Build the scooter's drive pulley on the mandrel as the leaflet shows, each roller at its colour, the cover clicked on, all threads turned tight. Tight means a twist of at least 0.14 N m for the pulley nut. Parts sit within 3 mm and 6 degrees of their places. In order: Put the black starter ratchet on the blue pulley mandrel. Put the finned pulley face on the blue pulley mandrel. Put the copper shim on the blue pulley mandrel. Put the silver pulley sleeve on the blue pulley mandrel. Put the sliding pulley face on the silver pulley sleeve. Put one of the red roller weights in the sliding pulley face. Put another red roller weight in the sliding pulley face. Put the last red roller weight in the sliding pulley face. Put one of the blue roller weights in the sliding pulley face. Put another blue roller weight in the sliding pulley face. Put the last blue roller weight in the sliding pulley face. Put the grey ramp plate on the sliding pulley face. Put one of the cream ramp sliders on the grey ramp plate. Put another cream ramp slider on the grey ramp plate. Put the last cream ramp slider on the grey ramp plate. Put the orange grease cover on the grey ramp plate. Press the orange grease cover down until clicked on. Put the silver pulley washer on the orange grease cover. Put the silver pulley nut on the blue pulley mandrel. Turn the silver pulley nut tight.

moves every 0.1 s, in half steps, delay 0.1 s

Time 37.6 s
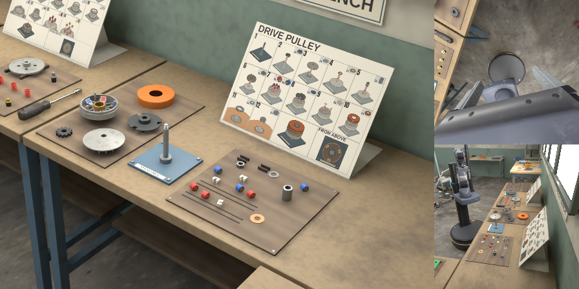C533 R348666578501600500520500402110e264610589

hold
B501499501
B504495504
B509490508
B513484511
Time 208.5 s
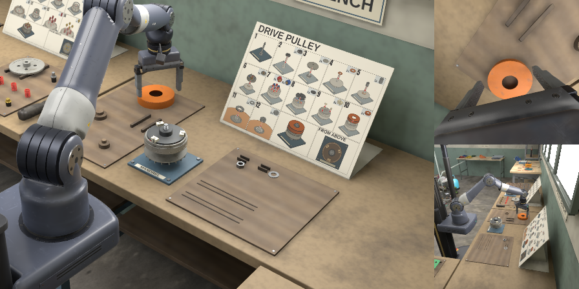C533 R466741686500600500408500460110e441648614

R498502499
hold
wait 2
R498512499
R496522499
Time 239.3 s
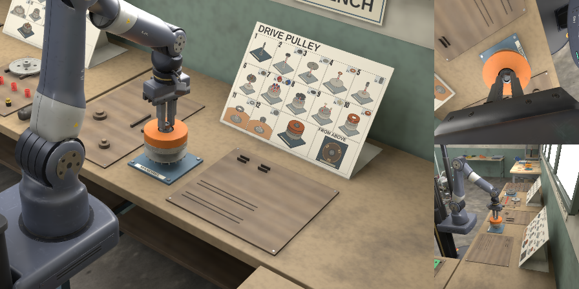C533 R475723611500600501413500451018e432613560

R496502501498618499500
R496500501500618500500
R496500501501608498500
R498500501500570500500
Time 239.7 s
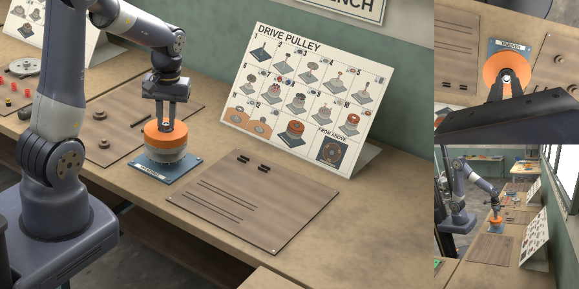C533 R475723611500600500406500534018e432613560

R498500501500524500500
hold
hold
R498500501500500500510
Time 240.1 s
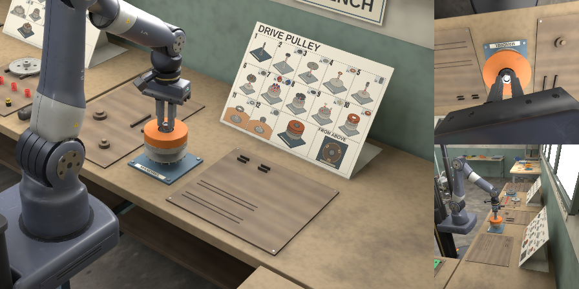C533 R475723611500600500410500544018e432613560

R498500501500500500509
hold
hold
R498502499500492500500
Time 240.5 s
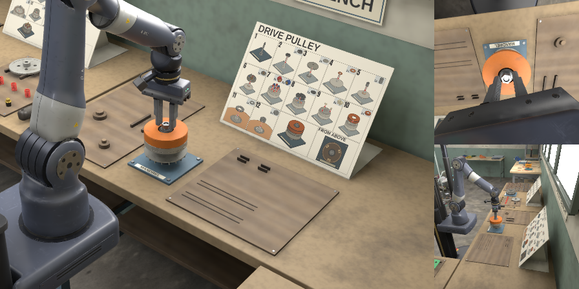C533 R475723611500600500410500544027e432613560

R498502499500452500500
R498500501500408500500
R499500502500388500500
R499500502500386500500
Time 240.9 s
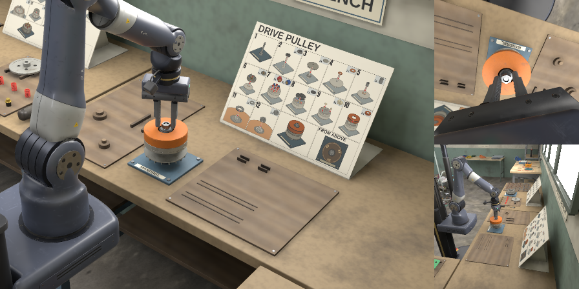C533 R475723611500600500401500488027e432613560

R499500502500384500500
R498500501500384500500
R498502501500384500500
R498502499499382502500
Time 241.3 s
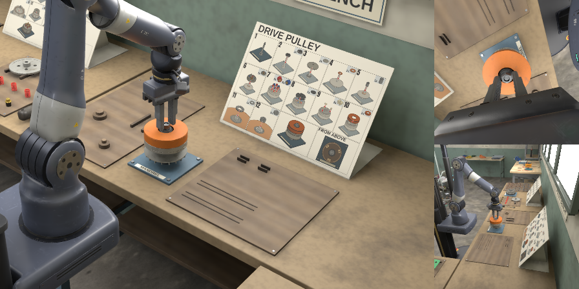C533 R475723612500600500436500423027e432613560

R498500499499382502500
R499500502500384500500
R499500502502384501500
R498500501500384500500
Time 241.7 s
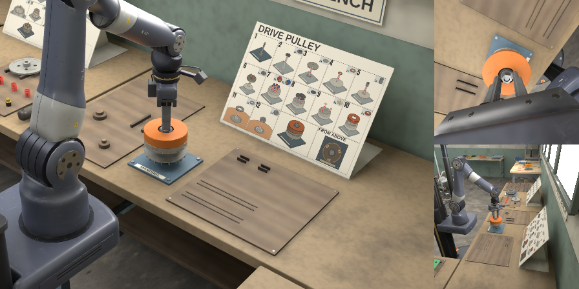C533 R475723612500600500528500404027e432613560

R498500499500384500500
R498502501500382500500
R498502501499382502500
R498500501499384502500
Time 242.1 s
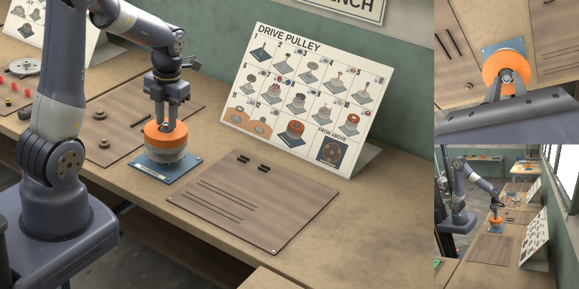C533 R475723612500600500592500460027e432613560

R498500499500384500500
R498500499500382500500
R498500501500382500500
R499500502500382500500
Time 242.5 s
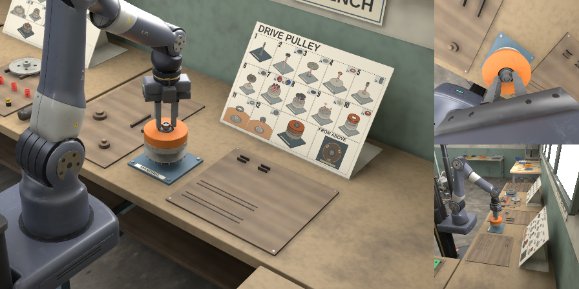C533 R475723611500600500589500545027e432613560

R498502499500384500500
R498502499500384500500
R498500501502386501500
R498500501499390502500
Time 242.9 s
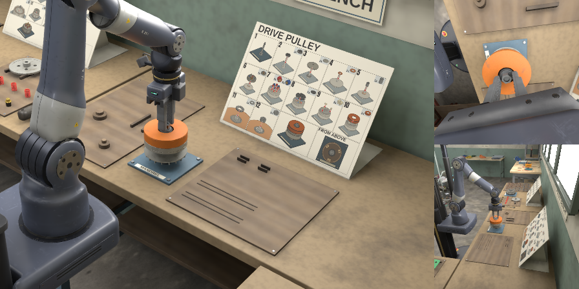C533 R475723611500600500524500597027e432613560

R498500499500430500500
R499500502500474500500
hold
hold
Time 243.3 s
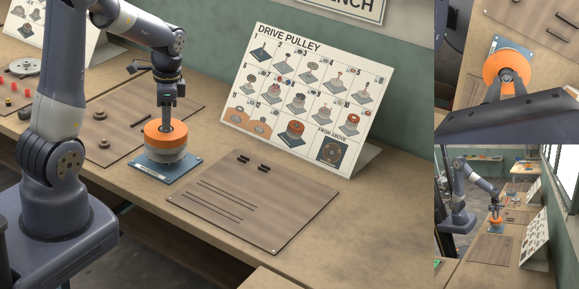C533 R475723612500600500492500600027e432613560

R498500499500502500486
hold
hold
R498502501
